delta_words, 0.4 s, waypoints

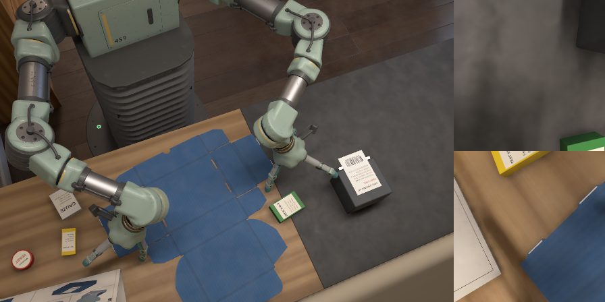R -217 1141 220, -43 88 -19, 65 45 62, 142, tips 0 -82 146, 71 41 147, -71 41 147. L 281 1150 449, 46 89 -6, 79 -44 -43, 142, tips 0 109 127, 95 -55 129, -96 -55 128. Base. Camera 2024, 6 92 39, 100 -6 0

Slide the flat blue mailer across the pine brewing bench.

R left 8 away 17 tipaway 1 cw 1t500500500i499500500m500500500 L left 5 up 1 away 9 tipaway 1 cw 1t500500500i500499499m500500500
